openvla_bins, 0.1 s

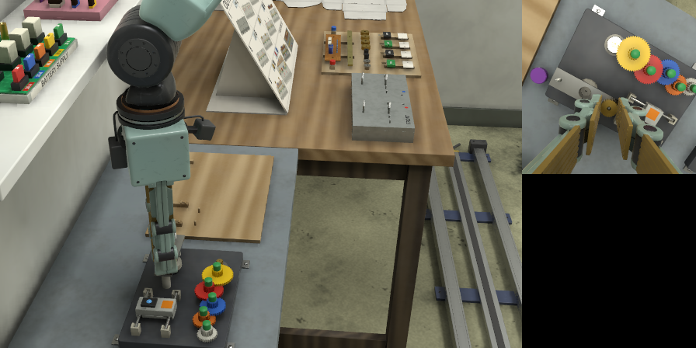R -149 122 1084, 0 84 53, 26 52 -82, 22. Base. Camera 759, 0 -85 -53

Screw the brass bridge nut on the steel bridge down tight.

128 128 128 128 128 128 18 128 128 128
